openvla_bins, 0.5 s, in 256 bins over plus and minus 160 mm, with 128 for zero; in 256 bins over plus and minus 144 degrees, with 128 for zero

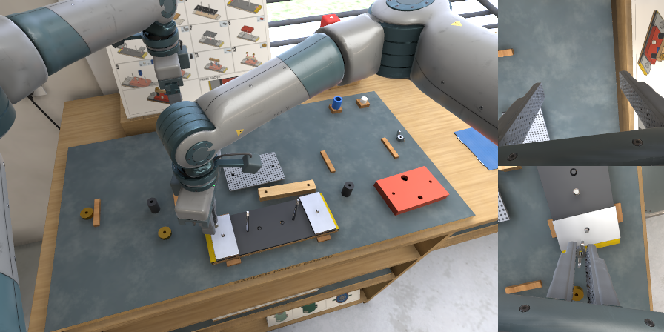R -79 116 605, 0 61 79, -11 79 -60, 14. L -169 -133 729, 0 61 79, -26 -77 59, 105. Base. Camera 632, 0 -61 -79

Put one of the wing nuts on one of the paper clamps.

127 129 127 128 127 127 13 129 128 127 128 128 128 208 128 128 128
